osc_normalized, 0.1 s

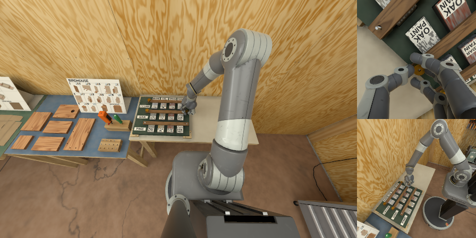R 549 89 68, 6 6 -100, 71 70 9, 20, tips 0 -16 174, 30 -4 173, 0 28 178, -30 -3 173. Base. Camera 6 157 878, 50 1 -87, 1 -100 0

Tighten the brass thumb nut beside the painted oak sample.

[0.002, 0.003, 0.000, 0.001, 0.002, -0.109, 0.92, 0.000, 0.000, 0.000, 0.000, 0.000, 0.000, 0.000, 0.000, 0.000, 0.000, 0.000, 0.000, 0.000, 0.000, 0.000]
